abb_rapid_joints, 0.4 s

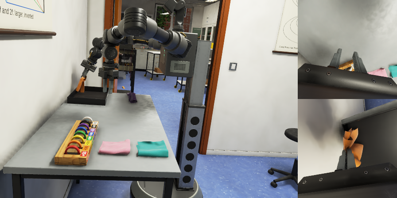R joints 96 26 -111 77 -57 -12 52, 706 -237 135, 44 0 -90, -90 1 -44, 3. L joints 113 46 -122 119 -69 7 29, 460 327 167, 0 0 -100, -76 65 0, 33. Torso joints 798. Base. Camera 337 1621 464, -8 -97 -25, -99 6 9
T_ROB_R: MoveAbsJ [95.8,25.6,-110.9,77.5,-57.1,-11.9,52.3], vmax, fine, tool0;
T_ROB_R: g_MoveTo 2.6;
T_ROB_L: MoveAbsJ [113.4,45.8,-122.3,118.7,-69.2,7.0,29.3], vmax, fine, tool0;
T_ROB_L: g_MoveTo 33.3;
Set_torso [797.7];
Set_base [0.0,0.0,0.0];

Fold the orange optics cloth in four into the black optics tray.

T_ROB_R: MoveAbsJ [95.1,24.9,-110.7,76.0,-56.4,-13.9,53.7], vmax, fine, tool0;
T_ROB_R: g_MoveTo 0.1;
T_ROB_L: MoveAbsJ [113.4,45.9,-122.3,118.6,-69.1,7.0,29.2], vmax, fine, tool0;
